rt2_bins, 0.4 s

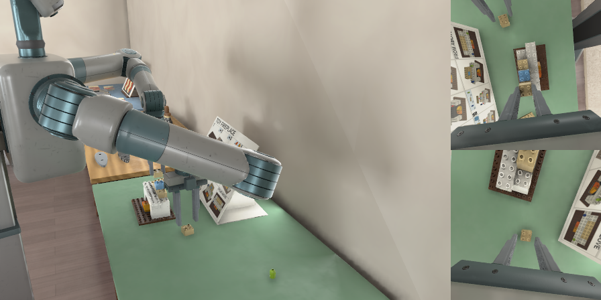R 404 -136 52, 0 0 -100, 99 -11 0, 47. L 417 99 136, 0 0 -100, -97 25 1, 30. Base. Camera -115 -1091 675, 54 77 -34, 82 -58 0

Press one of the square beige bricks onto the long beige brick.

0 128 128 128 128 128 128 161 128 128 127 128 128 128 214 128 128 128
